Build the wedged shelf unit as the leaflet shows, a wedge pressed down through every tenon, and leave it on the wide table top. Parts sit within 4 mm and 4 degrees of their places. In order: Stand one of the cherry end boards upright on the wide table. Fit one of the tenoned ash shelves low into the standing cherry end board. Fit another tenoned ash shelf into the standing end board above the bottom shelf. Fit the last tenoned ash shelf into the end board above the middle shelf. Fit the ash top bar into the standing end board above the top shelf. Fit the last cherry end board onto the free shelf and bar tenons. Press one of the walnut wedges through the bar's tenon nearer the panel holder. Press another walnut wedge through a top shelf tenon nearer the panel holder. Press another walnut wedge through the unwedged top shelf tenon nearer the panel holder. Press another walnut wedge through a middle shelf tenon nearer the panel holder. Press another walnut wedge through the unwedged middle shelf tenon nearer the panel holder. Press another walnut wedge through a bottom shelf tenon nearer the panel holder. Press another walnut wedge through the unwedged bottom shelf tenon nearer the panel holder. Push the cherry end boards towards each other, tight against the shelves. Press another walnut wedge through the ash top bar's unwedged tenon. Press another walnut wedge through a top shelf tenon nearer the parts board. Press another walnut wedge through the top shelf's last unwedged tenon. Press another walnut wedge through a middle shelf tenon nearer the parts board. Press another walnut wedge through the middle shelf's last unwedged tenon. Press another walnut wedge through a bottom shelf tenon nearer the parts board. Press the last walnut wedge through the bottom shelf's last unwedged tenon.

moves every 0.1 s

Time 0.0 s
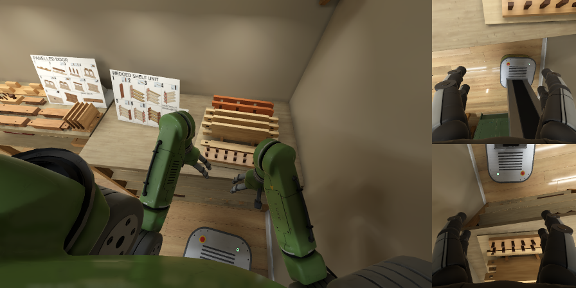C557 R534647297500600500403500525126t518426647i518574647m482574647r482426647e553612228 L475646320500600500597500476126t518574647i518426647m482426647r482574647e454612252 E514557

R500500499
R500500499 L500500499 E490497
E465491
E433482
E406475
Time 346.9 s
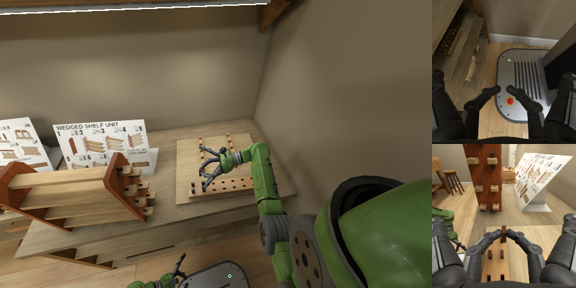C548 R482646349405529490489497599126t519398630i518601630m482509646r482490646e543623279 L467752260567571522531500405126t518600631i518399630m482487646r482512646e461646219 E482548

R452458478499501511500
R453461473498500512500
R454463468498499512500
R456465464497499511500
R459466460497498511500
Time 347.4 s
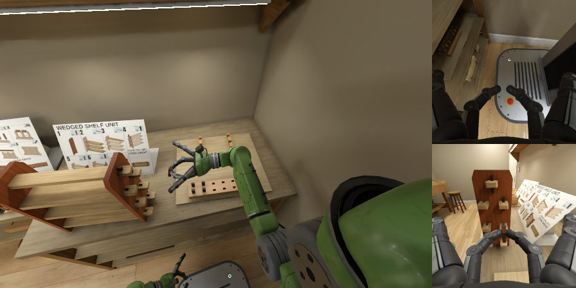C548 R457625335401510490490498599126t519398630i518601630m482509646r482490646e541623267 L467752260567571522531500405126t518600631i518399630m482487646r482512646e462646219 E482548

R463468458497498511500
R465472460497498510500
R468481470497498508500
R472491481498499505500
R477499491
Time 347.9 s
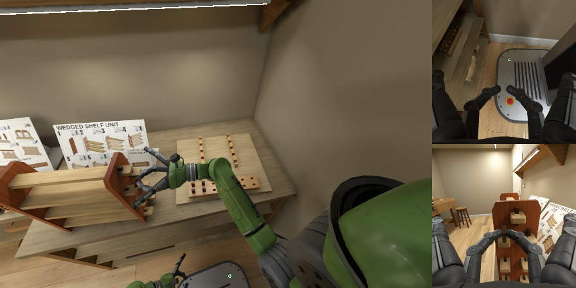C548 R440612318401496487487502599126t519398630i518601630m482509646r482490646e542623262 L467752260567571522531500405126t518600631i518399630m482487646r482512646e462646219 E482548

R482503496
R488503498
R494502498
R498500499
hold
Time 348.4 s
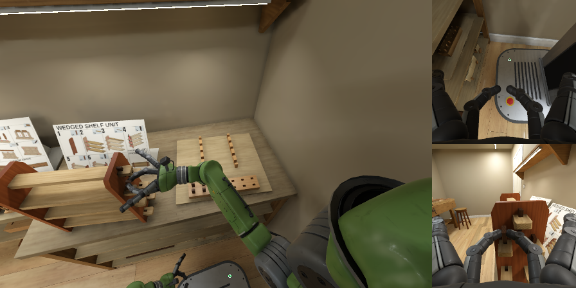C548 R432613316401495487487502599126t519398630i518601630m482509646r482490646e540624263 L467752260567571522531500405126t518600631i518399630m482487646r482512646e462646219 E482548

hold
R500500500501500500500
R499501499502500500500
R497502499502500497500
R496502499502500494500
R495501499502500490500
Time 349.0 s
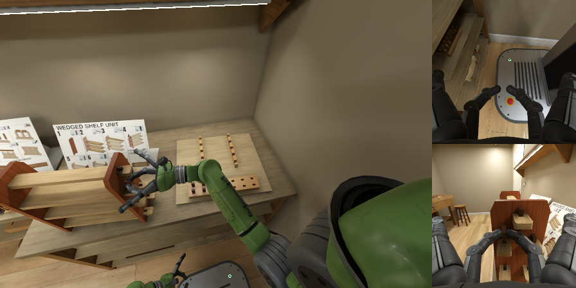C548 R431614316401499487487499599126t519398630i518601630m482509646r482490646e540623264 L467752260567571522531500405126t518600631i518399630m482487646r482512646e462646219 E482548

R494500498501500488500
R493498498501500487500
R493498498502500486500
R494499499502500487500e492495508 Le500499500
R494500499501500489500e491500509
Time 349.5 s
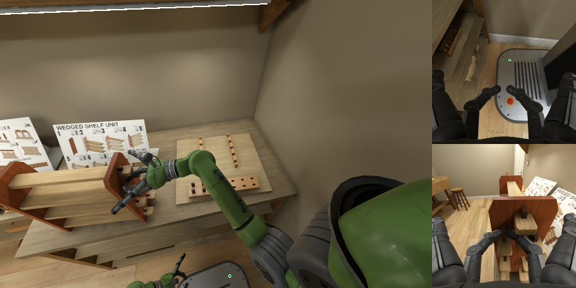C548 R427615316404523487486500599126t519398630i518601630m482509646r482490646e536619267 L467752260567571522531500405126t518600631i518399630m482487646r482512646e462646219 E482548

R496501500501500492500e492502507 Le501500500
R498501499501500494500e495500504
hold
R500500499
hold
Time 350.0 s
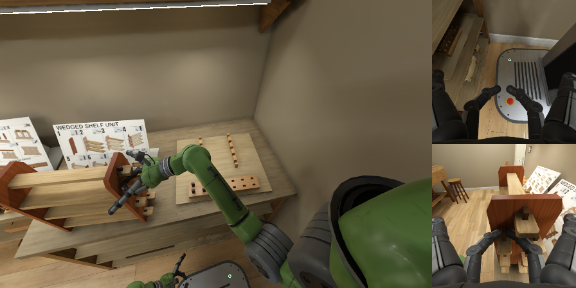C548 R426616316406532487486500599126t519398630i518601630m482509646r482490646e534619269 L467752260567571522531500405126t518600631i518399630m482487646r482512646e462646219 E482548

hold
R500500499500500499500
R499500499500500498500
R498501499500500497500
R498502499500500496500
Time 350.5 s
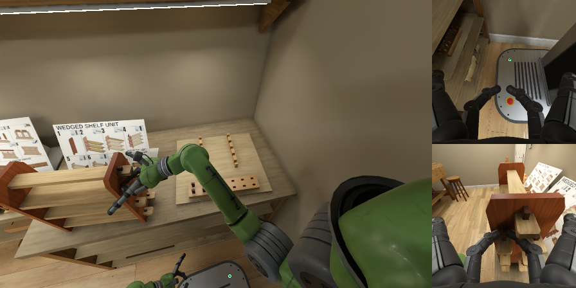C548 R425617315407535487486501599126t519398630i518601630m482509646r482490646e533618270 L467752260567571522531500405126t518600631i518399630m482487646r482512646e462646219 E482548

R499503499
R500505499
R500507499
R500507499500500501500
R501507499
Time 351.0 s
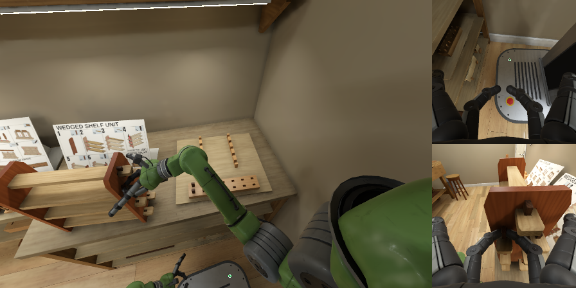C548 R425620315407536487486501599126t519398630i518601630m482509646r482490646e533619270 L467752260567571522531500405126t518600631i518399630m482487646r482512646e462646219 E482548

R501507499500500501500
R500505499
R500503500500500501500
R501501500
hold
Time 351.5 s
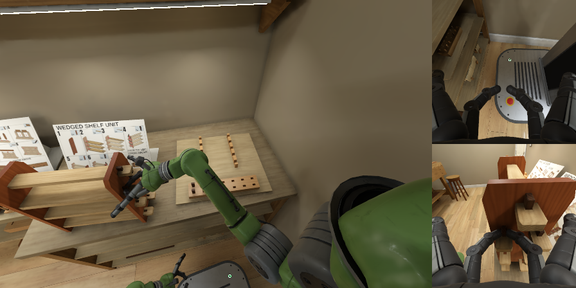C548 R425622315407534487486501599126t519398630i518601630m482509646r482490646e534620269 L467752260567571522531500405126t518600631i518399630m482487646r482512646e462646219 E482548

R501500499
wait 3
Rm500506500r500497500
Rm500508500r500496500
Rm500507499r500495500
Rm500505500r500496500
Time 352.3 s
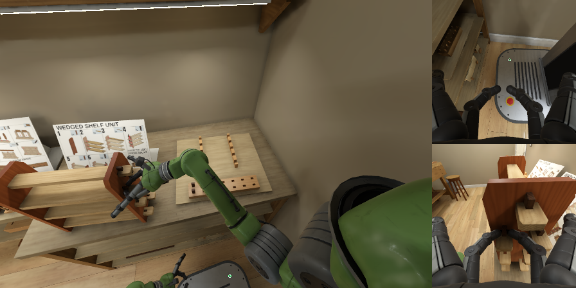C548 R425622315407534487486501599126t519398630i518601630m482515645r482487646e534620269 L467752260567571522531500405126t518600631i518399630m482487646r482512646e462646219 E482548

Rm500499500r500500501
Rm500497501r500502500
Rm500496500r500503500
Rm500497500
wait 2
R504499500
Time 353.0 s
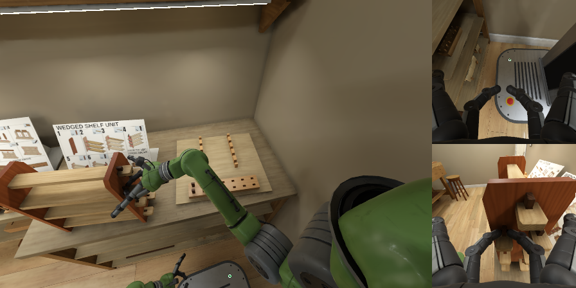C548 R425622315407534487486501599126t519399630i518601630m482513645r482488646e534620269 L467752260567571522531500405126t518600631i518399630m482487646r482512646e462646219 E482548

R510498500
R521497502
R532498507m500500501
R539505515500500499500
R543515524500499497500
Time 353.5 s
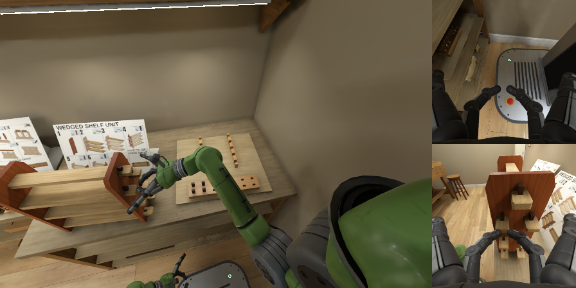C548 R438622319407535487487501599126t519398630i518601630m482513646r482488646e538620266 L467752260567571522531500405126t518600631i518399630m482487646r482512646e462646219 E482548

R544525532499499496500r500499500
R545532536499499496500
R547536534499499498500
R550537529
R553539521500500501500
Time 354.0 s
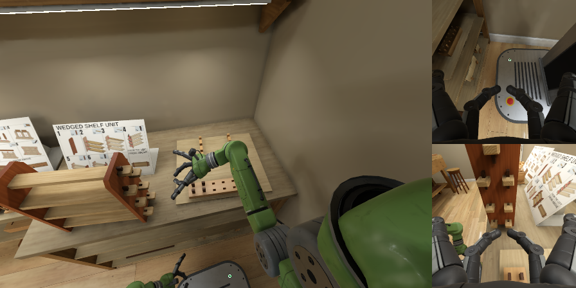C548 R460637334409538485485503599126t519398630i518601630m482513646r482487646e540622271 L467752260567571522531500405126t518600631i518399630m482487646r482512646e462646219 E482548

R554540515500500503500
R553541509501500504500
R549540504502501504500
R538538501501501504500
R524533500
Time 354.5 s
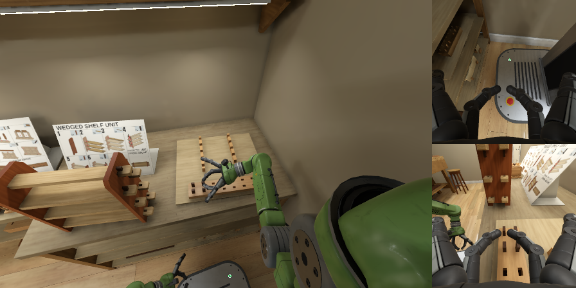C548 R487658341406532486486500599126t519398630i518601630m482513646r482487646e544627274 L467752260567571522531500405126t518600631i518399630m482487646r482512646e461646219 E482548

R512525500501500501500
R504516499
R500507499500500499500
hold
hold
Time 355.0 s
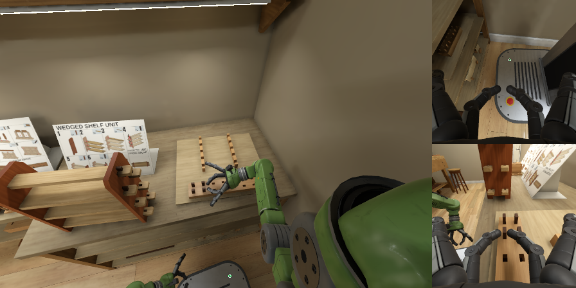C548 R491668341406531486486500599126t519398630i518601630m482513646r482487646e545629275 L467752260567571522531500405126t518600631i518399630m482487646r482512646e461646219 E482548

hold
R496503499
R492506499
R491509499
R492510499
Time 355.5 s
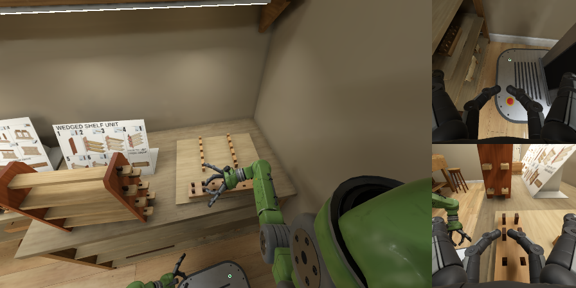C548 R489670341406531486485500599126t519398630i518601630m482513646r482487646e544630275 L467752260567571522531500405126t518600631i518399630m482487646r482512646e461646219 E482548

R494509499
R497505499
R499502498
hold
R500500499
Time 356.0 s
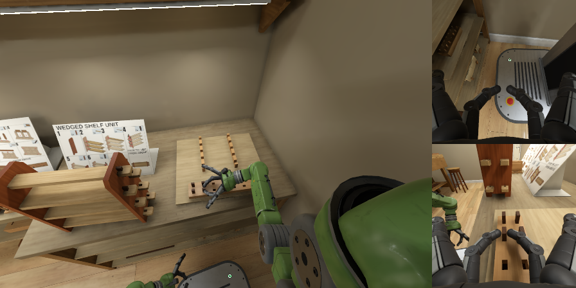C548 R487673341406531486486500599126t519398630i518601630m482513646r482487646e544630276 L467752260567571522531500405126t518600631i518399630m482487646r482512646e461646219 E482548

hold
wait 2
Rm500490497r500511497
hold
Rm500489496r500511496
Rm500486494r500514494
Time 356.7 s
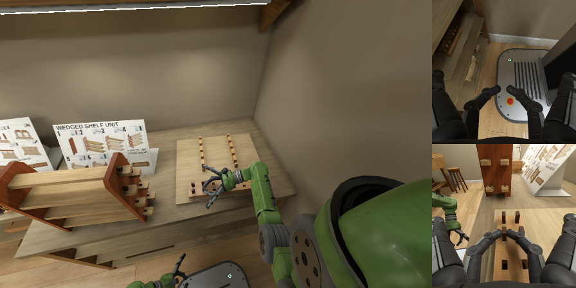C548 R487673341406531486486500599126t519398630i518601630m482510646r482490646e544630276 L467752260567571522531500405126t518600631i518399630m482487646r482512646e461646219 E482548

Rm500485493
hold
hold
Rm500486494r500514494
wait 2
R500495499
R500489500
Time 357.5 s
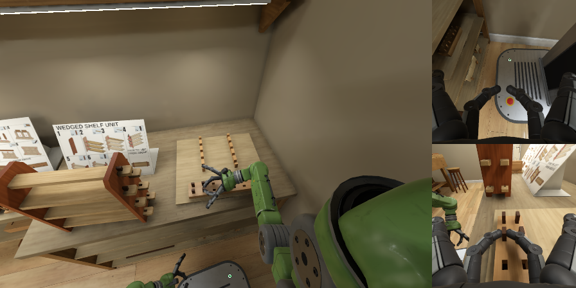C548 R487673340406531486486500599126t519398630i518601630m482510646r482490646e544630275 L467752260567571522531500405126t518600631i518399630m482487646r482512646e461646219 E482548

R498481500500500501500
R493475500500501503500
R480469501501501507500
R465464502501501511500
R453464500501500512500
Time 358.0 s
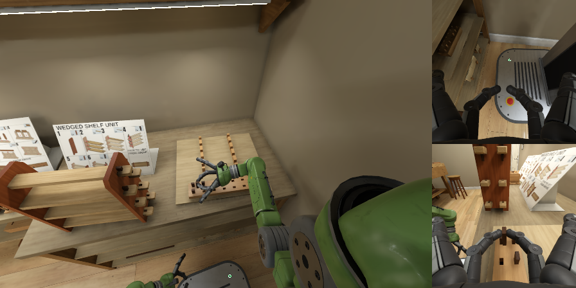C548 R481660341404524488487498599126t519398630i518601630m482510646r482490646e543628274 L467752260567571522531500405126t518600631i518399630m482487646r482512646e461646219 E482548

R447465498500500511500
R443467494499501511500
R442468490499501510500
R444471486499501509500
R447475484499501507500
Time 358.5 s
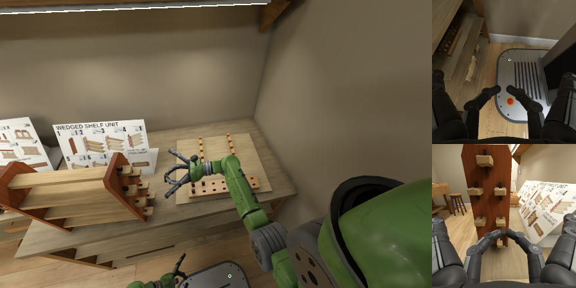C548 R451641339401506488488497599126t519398630i518601630m482510646r482490646e538628274 L467752260567571522531500405126t518600631i518399630m482487646r482512646e462646219 E482548

R455484487499501505500
R464492491
R474499495
R481502497500500501500
R488502498
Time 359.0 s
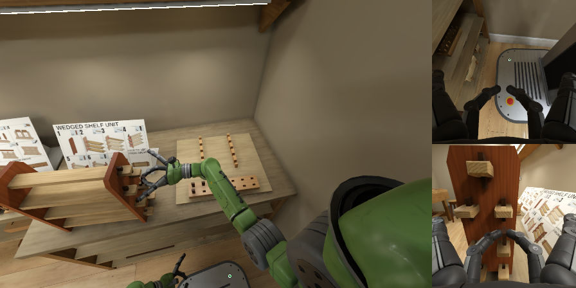C548 R430636334401499488488497599126t519398630i518601630m482510646r482490646e533628276 L467752260567571522531500405126t518600631i518399630m482487646r482512646e462646219 E482548

R494501499
R498501499
hold
hold
R500500498500501499500
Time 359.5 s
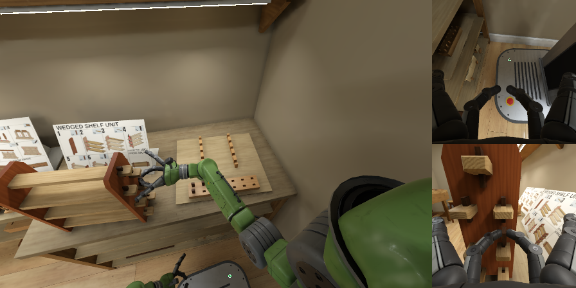C548 R428637334401499489489497599126t519398630i518601630m482510646r482490646e532629276 L467752260567571522531500405126t518600631i518399630m482487646r482512646e462646219 E482548

R499501497500502498500
R498502497500502496500
R497503498500501495500
R495503498501500493500
R495503498501500491500
